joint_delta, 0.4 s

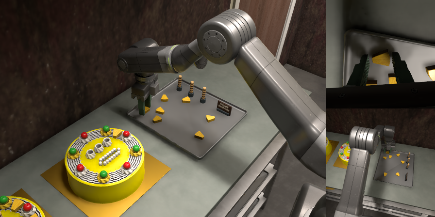R joints 9 68 46 0 66 -17, 731 -172 22, -1 0 -100, 14 -99 0, 37. Torso joints 438. Base. Camera 206 617 813, 38 -67 -64, -85 -52 3

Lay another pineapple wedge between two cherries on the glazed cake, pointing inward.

R500502500500497500490
